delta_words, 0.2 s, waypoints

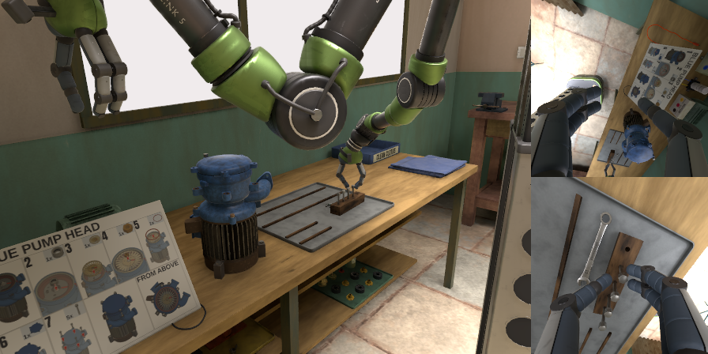R 317 503 1405, 7 100 -2, 95 -7 -31, 20, tips 0 -19 145, 12 18 146, -12 18 146. L -243 54 528, 0 100 1, -84 0 54, 50, tips 0 34 145, 12 -33 147, -12 -33 146. Base. Camera 592, -1 31 95, 100 4 0

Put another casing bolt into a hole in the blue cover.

R right 0 tipaway 0 open 1t500500500i500500500m500500500 L right 0 close 1t500500500i500500500m500500500 B500500500
